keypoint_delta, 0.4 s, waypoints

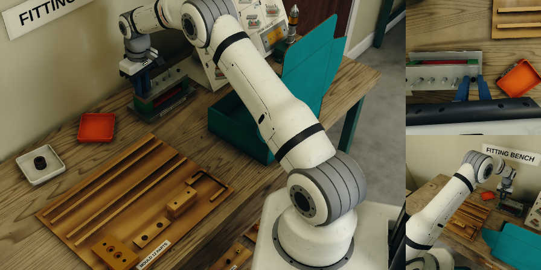R -177 968 1174, 0 100 0, -63 0 -77, 17. Base. Camera 1913, 0 70 71, 100 0 0

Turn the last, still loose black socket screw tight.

R500501500484500508515500493 B500500500
